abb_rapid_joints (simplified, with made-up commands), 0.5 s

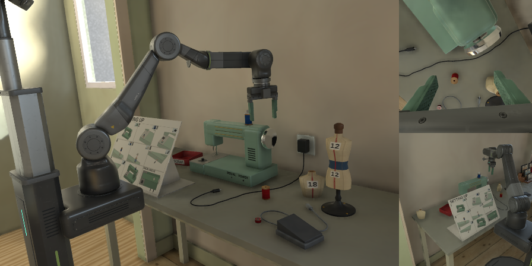R joints 25 50 44 0 86 -85, 626 -338 289, 0 0 -100, 86 -51 0, 85. Torso joints 471. Base. Camera -449 -1141 524, 66 73 -21, 73 -68 -8
MoveAbsJ [25.2,49.9,43.7,0.0,86.1,-84.7], v10, fine, tool0;
g_MoveTo 84.6;
Set_torso [471.1];
Set_base [0.0,0.0,0.0];

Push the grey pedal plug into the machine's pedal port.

MoveAbsJ [25.1,49.9,43.8,0.0,86.1,-84.7], v300, fine, tool0;
Set_base [0.0,-136.8,-0.1];
